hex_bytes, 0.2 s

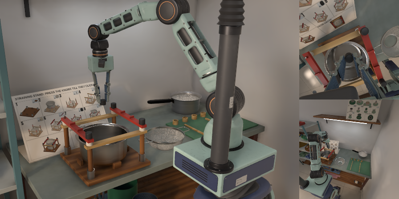R -200 432 1321, 1 100 1, 89 -2 45, 24. Base. Camera 1551, 0 32 95, 100 -1 0

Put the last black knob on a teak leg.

8355C875880D7F77E6FFD800800800
